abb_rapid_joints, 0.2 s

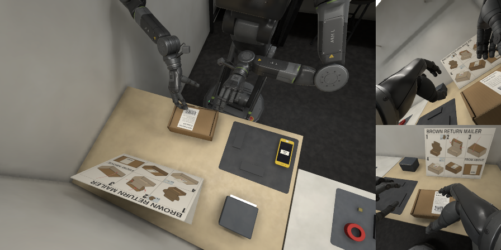R joints 68 49 -89 115 44 -42 92, 445 -64 969, -9 58 -81, 100 3 -9, 96, tips 15 -12 123, 21 105 124, 4 107 126, -12 106 121, -28 105 102. L joints 41 33 -93 119 -51 -93 94, 434 80 976, 80 5 -60, -60 -3 -80, 49, tips 15 -15 124, 24 -79 126, 6 -79 125, -10 -40 66, -21 -39 59. Torso joints 385. Base. Camera 764 217 1637, -27 -31 -91, -50 86 -14
T_ROB_R: MoveAbsJ [67.8,49.3,-89.3,114.6,43.6,-41.7,92.1], vmax, fine, tool0;
T_ROB_R: g_MoveTo 96.0;
T_ROB_R: Set_thumb [15.2,-12.2,122.9];
T_ROB_R: Set_index [21.0,105.4,124.3];
T_ROB_R: Set_middle [3.8,106.6,125.7];
T_ROB_R: Set_ring [-12.5,106.4,121.5];
T_ROB_R: Set_little [-27.9,104.7,102.0];
T_ROB_L: MoveAbsJ [41.0,32.6,-92.7,118.7,-50.5,-92.6,93.9], vmax, fine, tool0;
T_ROB_L: g_MoveTo 49.5;
T_ROB_L: Set_thumb [15.1,-14.5,124.4];
T_ROB_L: Set_index [23.8,-79.0,125.6];
T_ROB_L: Set_middle [6.2,-79.0,125.4];
T_ROB_L: Set_ring [-10.3,-40.4,65.8];
T_ROB_L: Set_little [-21.2,-39.1,59.3];
Set_torso [385.0];
Set_base [0.0,0.0,0.0];

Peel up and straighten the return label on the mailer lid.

Stop;
